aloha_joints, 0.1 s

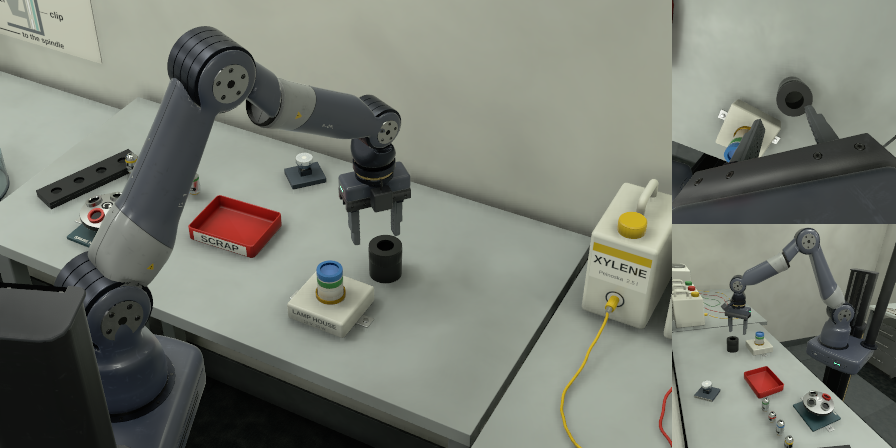R joints 45 41 80 0 59 -71, 409 -349 956, 1 -1 -100, 44 -90 1, 60. Torso joints 529. Base. Camera -1058 -537 2150, 77 13 -62, 15 -99 -3
[0.787, 0.719, 1.390, 0.003, 1.022, -1.243, 0.55, 0.529, 0.000, 0.000, 0.000]

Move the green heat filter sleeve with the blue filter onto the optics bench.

[0.796, 0.607, 1.532, -0.002, 0.992, -0.897, 0.53, 0.529, 0.000, 0.000, 0.000]
